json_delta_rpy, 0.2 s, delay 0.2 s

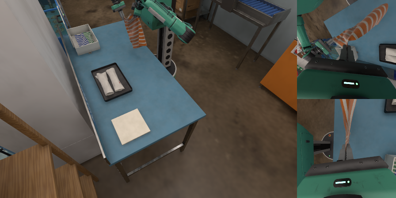R 385 59 260, -16 43 -89, 97 21 -8, 2. L 369 280 376, 3 -62 -78, 53 68 -51, 3. Base. Camera 865 1416 967, -28 -53 -80, -88 48 -1

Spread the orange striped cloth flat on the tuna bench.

{"right": {"position": {"x": -9.7, "y": -9.6, "z": 14.2}, "rotation": {"roll": -4.6, "pitch": -1.8, "yaw": -1.8}}, "left": {"position": {"x": -8.0, "y": -3.2, "z": -7.9}, "rotation": {"roll": -1.2, "pitch": -1.3, "yaw": 0.2}, "grip": 0.05}}
